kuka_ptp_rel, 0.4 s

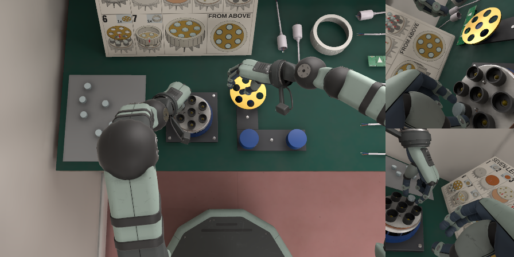R joints 116 19 38 90 -8 -19 -50, 534 19 131, -16 33 -93, 56 81 19, 17, tips 12 25 104, 20 55 105, 5 55 105, -9 34 55. L joints 133 3 -5 114 -22 12 -34, 509 163 70, 0 0 -100, -87 50 0, 13, tips 13 -22 105, 13 -57 106, 6 -37 58, -8 -35 51. Torso joints 662. Base. Camera 202 140 1106, 23 -1 -97, -1 -100 1

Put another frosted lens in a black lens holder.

R: PTP_REL {A1 0.01, A2 -0.07, A3 0.02, A4 0.00, A5 0.04, A6 0.03, A7 0.04}
R: GRIP(17.5)
L: PTP_REL {A1 4.10, A2 1.68, A3 -2.07, A4 1.56, A5 -1.06, A6 -3.17, A7 -1.55}
L: GRIP(17.1)
L: SET_thumb({thumb_x -0.1, thumb_y 1.6, thumb_z 0.0})
L: SET_index({index_x 0.0, index_y -1.8, index_z 0.0})
L: SET_middle({middle_x -0.9, middle_y 0.1, middle_z 4.6})
L: SET_ring({ring_x 0.0, ring_y 1.0, ring_z 3.1})
